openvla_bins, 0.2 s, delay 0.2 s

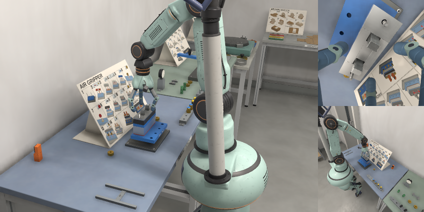R -72 1 1488, -2 91 40, -94 -16 30, 76, tips 0 -46 147, 39 24 147, -40 23 146. Base. Camera 768, 3 -91 -41

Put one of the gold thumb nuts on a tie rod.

131 117 130 129 123 126 78 128 133 128 124 126 128 132 126 128 128 128 128
